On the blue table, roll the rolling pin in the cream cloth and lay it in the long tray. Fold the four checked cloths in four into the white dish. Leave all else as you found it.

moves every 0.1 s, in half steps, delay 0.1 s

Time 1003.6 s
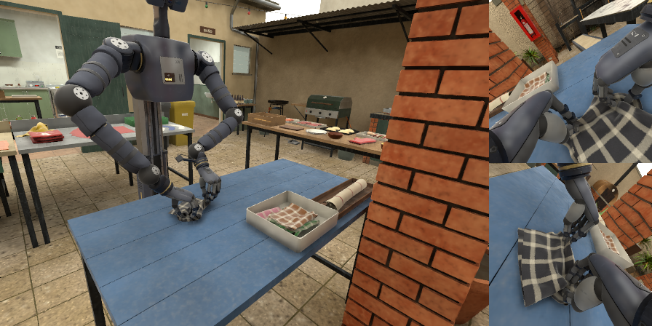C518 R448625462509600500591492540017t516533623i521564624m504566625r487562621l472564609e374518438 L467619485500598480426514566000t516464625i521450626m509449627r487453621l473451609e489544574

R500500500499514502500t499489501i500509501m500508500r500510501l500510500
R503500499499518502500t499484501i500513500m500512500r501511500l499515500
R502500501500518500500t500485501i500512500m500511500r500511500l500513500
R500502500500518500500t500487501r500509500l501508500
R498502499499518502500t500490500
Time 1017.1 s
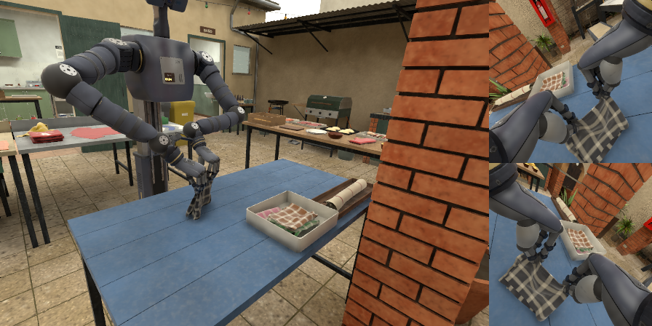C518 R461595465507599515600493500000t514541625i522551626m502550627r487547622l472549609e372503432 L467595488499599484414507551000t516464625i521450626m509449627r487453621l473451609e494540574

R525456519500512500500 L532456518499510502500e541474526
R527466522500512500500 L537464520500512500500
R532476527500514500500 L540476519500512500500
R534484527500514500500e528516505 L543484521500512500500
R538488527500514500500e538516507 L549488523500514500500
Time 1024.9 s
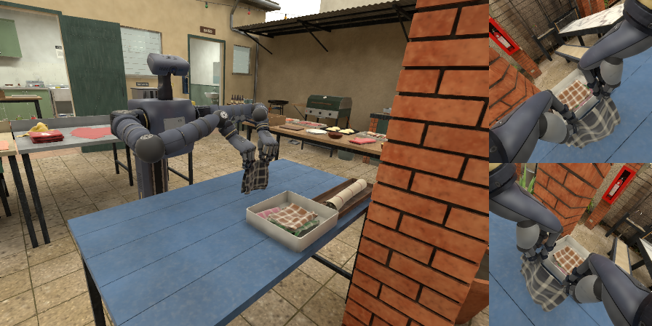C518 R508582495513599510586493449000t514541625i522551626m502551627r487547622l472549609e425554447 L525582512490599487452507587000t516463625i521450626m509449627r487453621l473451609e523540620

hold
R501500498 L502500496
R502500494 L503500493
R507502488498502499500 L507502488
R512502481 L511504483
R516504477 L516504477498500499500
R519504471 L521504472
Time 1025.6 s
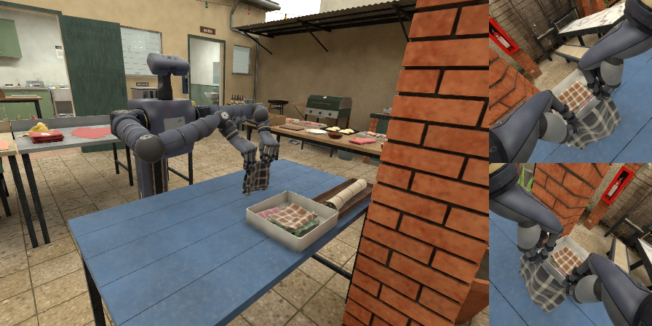C518 R510582492514599509585493448000t514541625i522551626m502551627r487547622l472549609e425555446 L527582508490599487452507587000t516463625i521450626m509449627r487453621l473451609e524540616

R520504469499502497500 L522504468499502497500
R521504470 L522504468
R522504473 L523504471
R524504473498502499500 L524504473498500499500
R524506473499502497500 L526504474
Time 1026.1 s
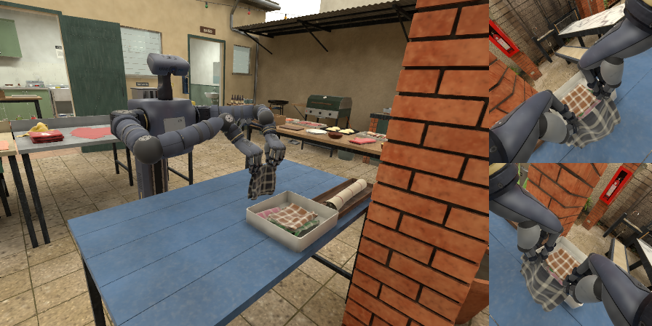C518 R516583484515599508585492448000t514541625i522551626m502550627r487547622l472549609e424556446 L533583500491599486453508588000t516463625i521450626m509449627r487453621l473451609e526541608

R524506473 L526504474498500499500
R525504472 L525504472
R527504472498500499500 L525506472e500496474
R526506474e504494502 L524506473498500499500
R526506474499500497500e502494501 L526504474
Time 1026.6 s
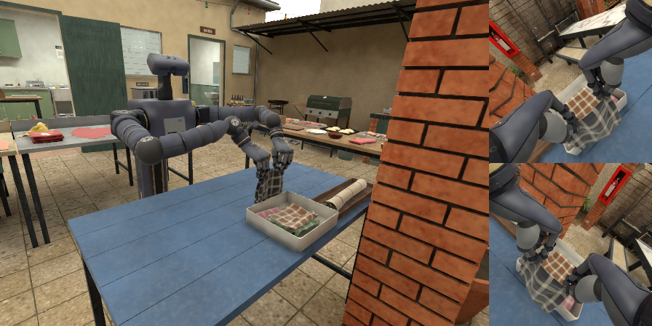C518 R524585476516599507584490447000t514541625i522551626m502550627r487547622l472549609e426556447 L541585491492598485453510588000t516463625i521450626m509449627r487453621l473451609e526542601

R524506473e505502504 L526506474498500499500
R524510475499500497500 L524510473
R524512475 L524512475497498497500
R524514473499500497500 L524514475
R524518475 L524518475496500498500
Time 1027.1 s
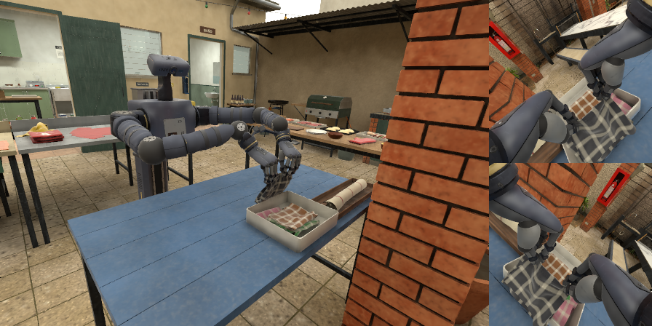C518 R531588469517598506584489448000t514541625i522551626m502550627r487547622l472549609e427557449 L547588485493598483453511587000t516463625i521450626m509449627r487453621l473451609e526544593

R523520477497500497500 L524518475
R521520476 L523520477498500499500
R521520476499502497500 L522520479496500498500
R520520478499502497500 L520520478
R522520479497500497500 L520522478497500497500
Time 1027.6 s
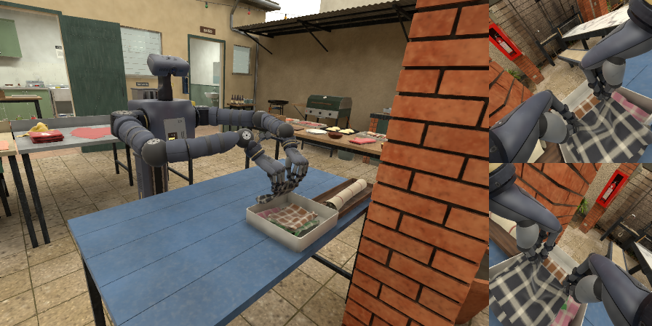C518 R537594462520598505584486447000t514541625i522551626m502550627r487547622l472549609e429560451 L554594478493598481453514587000t516463625i521450626m509449627r487453621l473451609e525549585

R520522478497500497500 L521522476497500497500
R520524478498500495500 L522524479496500498500
R520524478 L519524480496500498500
R519524480499500497500 L519524480496500498500
R519524482497500497500 L519524480497498497500
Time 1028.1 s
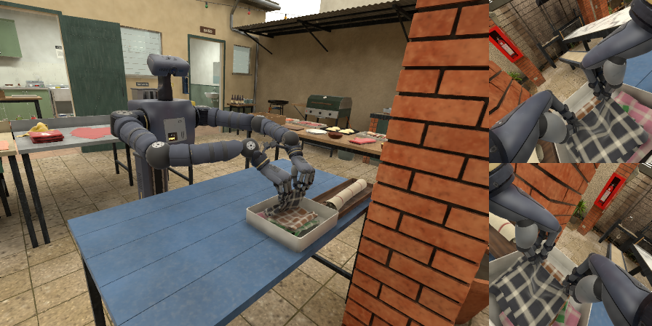C518 R543600455522597503584483448000t514541625i522551626m502550627r487547622l472549609e432563454 L560600471495597478454517587000t516463625i521450626m509449627r487453621l473451609e522554578

R519524480497500497500e510506513 L519526480497498497500
R519526480498500495500e511502511 L519526480496500498500
R517526481e510508513 L519526482496500498500
R516528483499500497500e513512516 L516528483497500497500
R516528483499500497500 L516526483497500497500
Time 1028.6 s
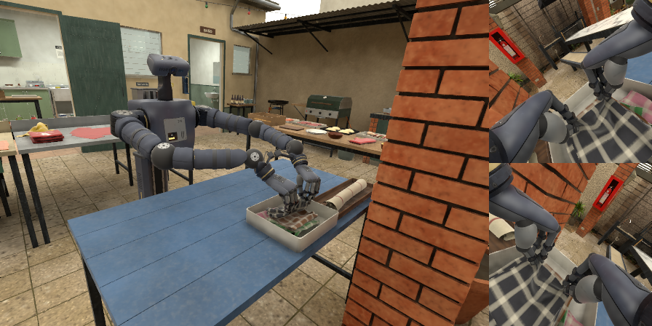C518 R548607450525597502583479448000t514541625i522550626m502550627r487547622l472549609e435565458 L565607466497597475453520586000t516463625i521450626m509449627r487453621l473451609e519560569

R513526486497502497500 L514524487496500498500
R510518491 L511518489
R505512493 L505514493
R503506497 L502508496
R503502499
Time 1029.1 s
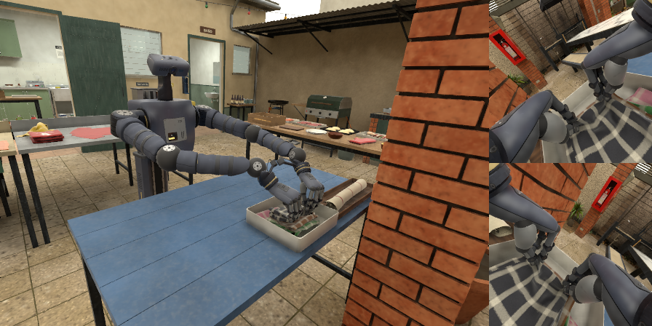C518 R551612447527596500582477448000t514541625i522550626m502550627r487547622l472549609e437567461 L568612463498596473454523586000t516463625i521450626m509449627r487453621l473451609e515563563

hold
L500500500
R498500499
hold
R501502498 L501502498
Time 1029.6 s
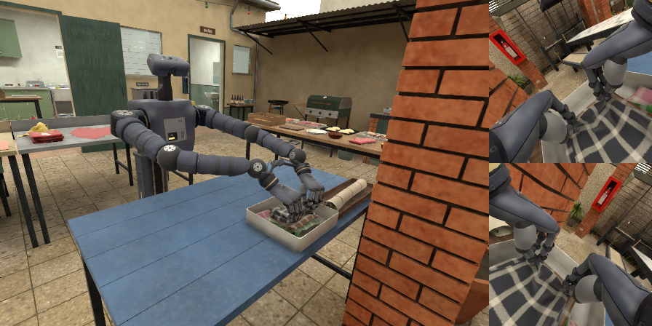C518 R551613447527596500582477448000t514541625i522550626m502550627r487547622l472549609e437567461 L568613463498596473454523586000t516463625i521450626m509449627r487453621l473451609e515563563

R501506498502498501500 L501504498
R501508498 L501506498502500501500
R501508498501498503500 L503508497
R501506498 L502506496502500501500
hold
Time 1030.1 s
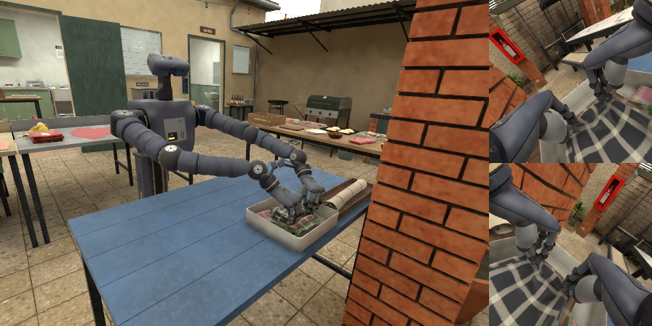C518 R551614446525597502583479449000t514541625i522550626m502550627r487547622l472549609e438567462 L568615462497597475453521586000t516463625i521450626m509449627r487453621l473451609e513564559

hold
L499498502
hold
Rt507539478i496476488 Lt504459478r500499500
Rt504524488i498488494m502497496r499508501l498506501 Lt502473487i498510495m496505495r499491502l498493501
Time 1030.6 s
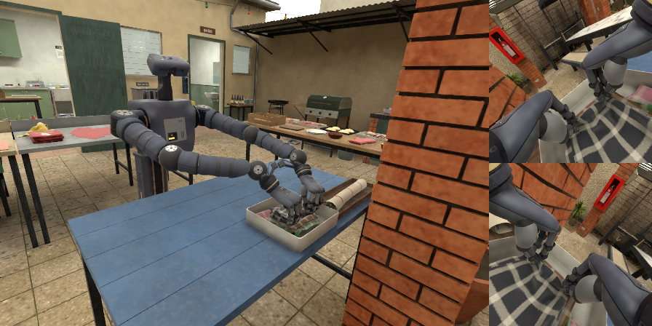C518 R551614447525597502584479449000t514541625i522551626m502550627r487548622l472549610e438567462 L568614463497597475454521586000t516463625i521450626m508449627r487453621l473451609e513564560

Rt502496498i499510500m501514499r499521502l498518501 Lt500500497i500488501m496488499r498479502l497483502
Rt501477500i499522500m501523499r500522500l500525500 Lt499518500i500477500m498481499r500474501l499476500
Rt502473501i499522500m501519499r501521499l501518499 Lt500524501i501478500m499477500r501484499
Rt500479501i499518499m501513500r501511498l501509499 L500500500t499519501i500484499m499485500r502491498
Rt500493500i499507499l502506499 Lt500507500m499494500r501495499l502493499
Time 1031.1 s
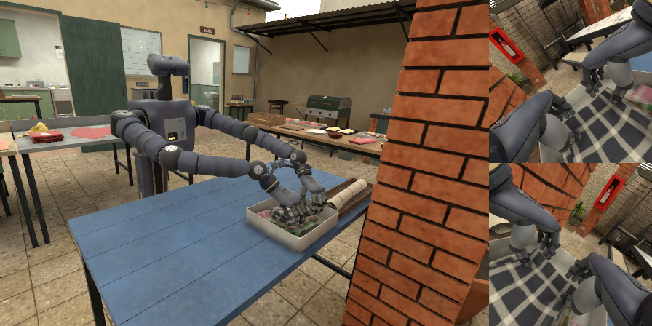C518 R551614447525597502583479449041t515518624i521574626m504574625r487575622l471574610e438567462 L568614463497597475453521586042t515482624i521426626m504425625r487427622l471426610e513564560

Lt500501500i500498500
Rr500501500
Rl500501500 Ll500499500
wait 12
R499496502 L500496500
R499492502 L500490500
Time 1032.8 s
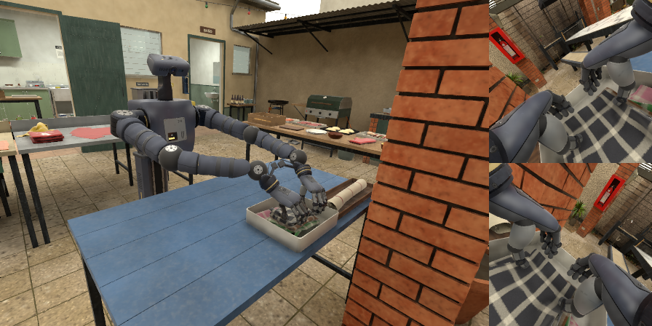C518 R551614447525597502584479449044t515517624i521577625m504576626r488577621l473578609e438567462 L568614463497597475454521586044t515483624i521424626m504424625r488423622l473421609e513564559

R500482500 L502482501
R500474500502502501500 L501476503
R498466499 L501468503
R498460499 L500460504
R494458500500502500500 L500458506
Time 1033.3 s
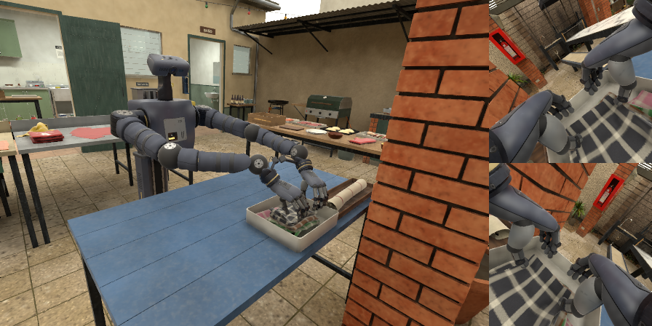C518 R551607447525597502583480448044t515517624i521577625m504576626r488577621l473578609e438564461 L569607463497597475454521586044t515483624i521424626m504424625r488423622l473421609e515560562

R490458502 L498458510500498500500e518468525
R488458503497502501500 L496458514e518470529
R483460504 L497460518501498498500
R480464507501502503500 L494462519503498499500
R477468508502504505500 L491466520506498502500
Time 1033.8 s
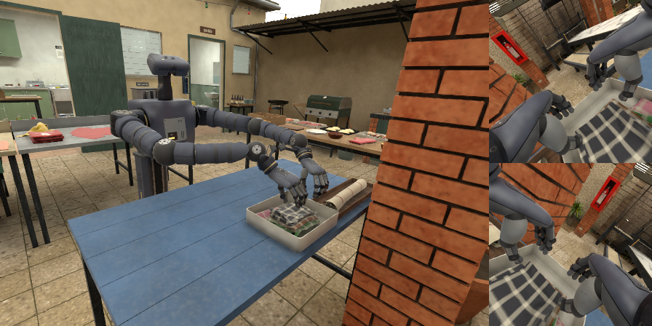C518 R546595448524597501582481446044t515517624i521577625m504576626r488577621l473578609e435560456 L568595468498597476452520585044t515483624i521424626m504424625r488423622l473421609e520553570

R480472507500504504500 L491472520506498502500
R482480507500502504500e492484488 L494480519504498500500
R487486505 L496488514
R494492504 L497492507
R497498501
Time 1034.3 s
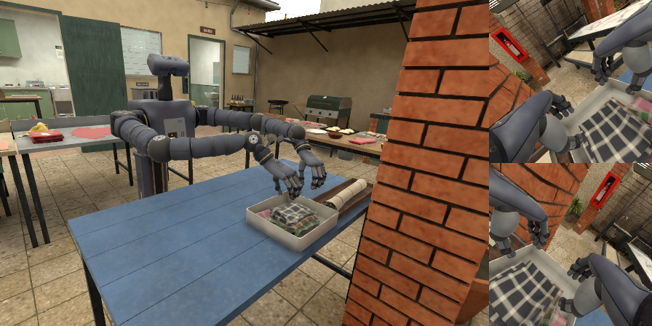C518 R543591449521598501582483445044t515517624i521577625m504576626r488577621l473578609e432556453 L567591472498598479451518585044t515483624i521424626m504424625r488423622l473421609e522549575

hold
hold
hold
R495498502t500492500i500508500m500509500r500509500l500509500 L498496506500498500500t500508500i500492500m500492500r500492500l500492500
R489494506t500483500i500517500m500517500r500517500l500516498 L495494511t500517500i500484500m500483500r500484500l500487499
R479490508499502502500t500477500i500523500m500522500r500519500l500519495 L493490521503498499500t500523500i500477500m500478500r500480500l500483496
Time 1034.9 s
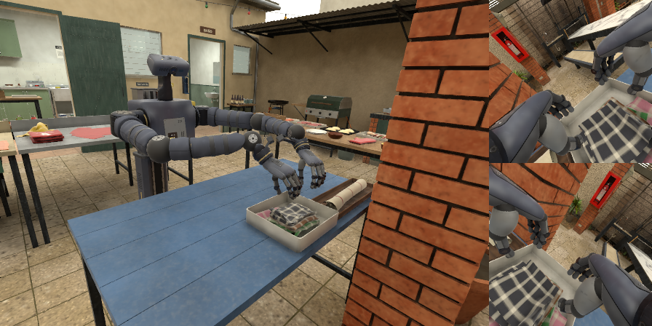C518 R542590450521598501582483445061t515509625i521585625m504585626r487586622l472588609e431556452 L566590473498598479450518585060t515490624i521415626m504416626r488415622l473412609e522549577

R471486512t500479499i500520499m500521500r500518500l500516494 L488486529t500522499i500481499m500478500r500481500l500486495
R459482515497504503500t500487498l500510495 L485480541503498499500l500490495
R448478519r500507500 L479478550503496499500i500495499r500492500l499493496e511476561
R446478520498504504500r500504500 L478478552503496499500e508474564
R447478519498504504500r500503500 L480480552503496497500e505480561
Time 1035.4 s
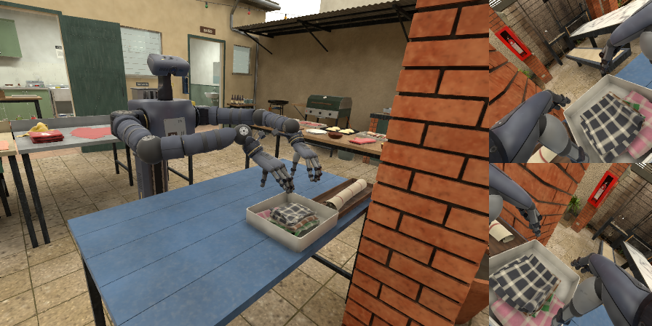C518 R530585454519598498580483443096t515488623i521605624m504606626r487606622l472604602e424555446 L562585484501598481448517584096t515512623i521396625m504394626r487394622l473398604e525544591

R447482519498502504500 L480484552503496497500e503482554
R445486518498502504500e472490479 L482486553503496499500
R445488518498504504500e471488481 L483486551503496499500
R443490517498504504500e471488481 L480490552
R444492515498502504500e472496484 L480492552503498499500
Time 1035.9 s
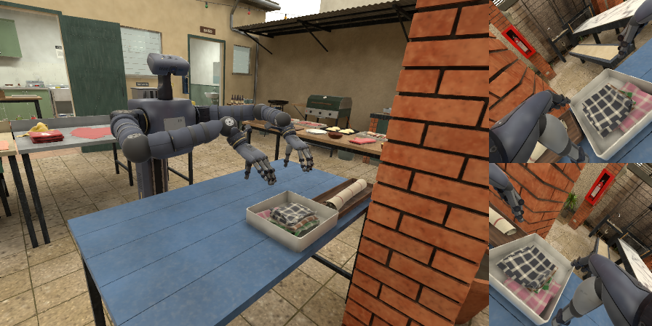C518 R515581459517599496579484440096t515488623i521605624m504606626r487607622l472605602e416552440 L557581499504598483445516582096t515512623i521396625m504394626r487393622l472398604e526540606

R444492513498502504500e472498484 L483492551504496500500e494498550
R444492513498504504500e470492483 L483490549503496499500
R443496513498504504500 L483494551503498499500
R443490513498504504500 L483490551503498499500
R441492512 L482494553503496499500
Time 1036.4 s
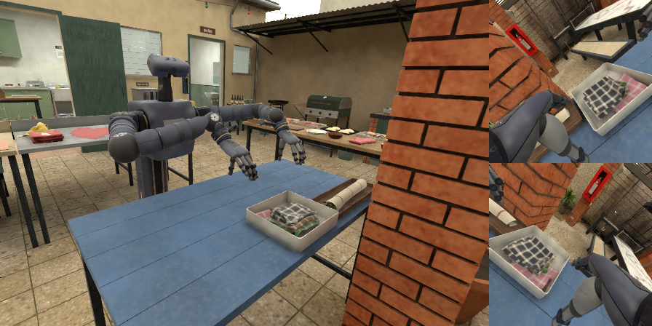C518 R499579463514599493577485438096t515488623i521605624m504606626r487607622l472605602e407552436 L552579513505599486443515581096t515512623i521396625m504394626r487393622l472398603e523540620

R441494512498502504500 L483494551503496499500e487494547
R440496509498504504500 L484496552503498499500e485494546
R440498509498504504500 L484498552503498499500
R441500510 L485498550503496499500
R451498508499502502500 L487496542503498499500
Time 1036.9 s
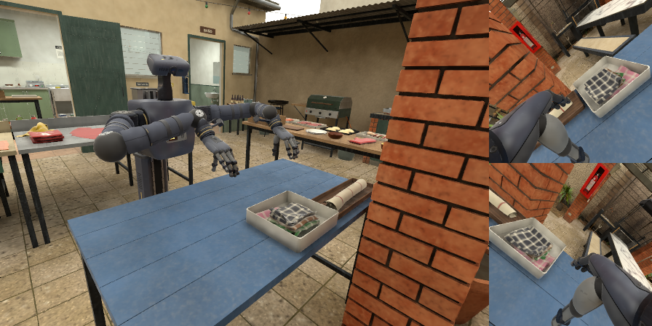C518 R482578466512599492576486436096t515488623i521605624m504606626r487607622l472605602e398551433 L548578528508599488440515579096t515512623i521396625m504394626r487393622l472397603e519540633

R462498503499502502500 L490498533503498499500
R475500502499502502500 L495500522
R484500502 L496500514
hold
hold
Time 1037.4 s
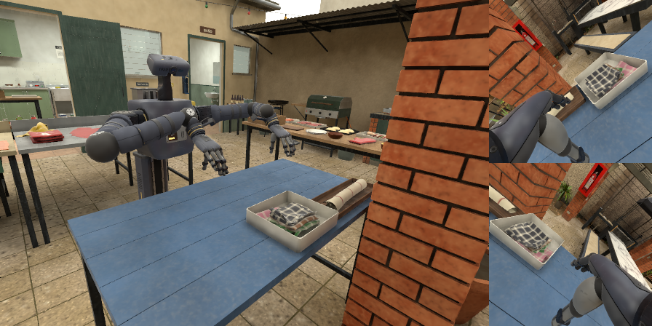C518 R475578467511599491575486435096t515488623i521605624m504606626r487607622l472605602e395550432 L546578534508599489440514578096t515512623i521396625m504394626r487393622l472397603e517540638

hold
hold
hold
hold
hold
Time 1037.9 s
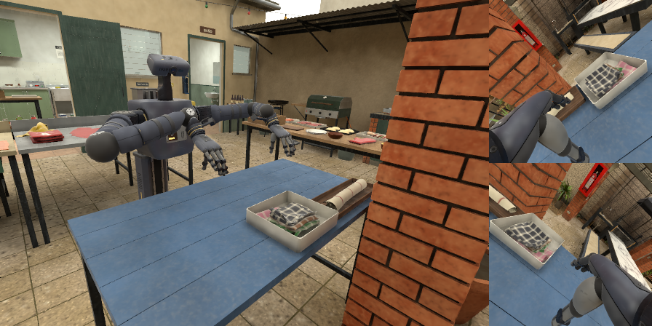C518 R476578467511599491575486435096t515488623i521605624m504606626r487607622l472605602e395550432 L546578534508599489440514579096t515512623i521396625m504394626r487393622l472397603e517540638

L500500500
hold
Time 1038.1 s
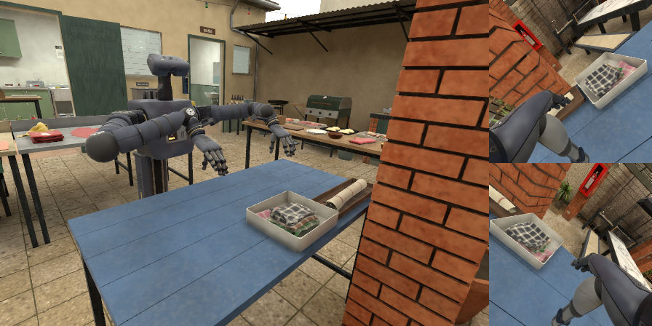C518 R476578467511599491575486435096t515488623i521605624m504606626r487607622l472605602e395550432 L546578534508599489440514579096t515512623i521396625m504394626r487393622l472397603e517540638

hold
hold
hold
hold
hold
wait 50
done
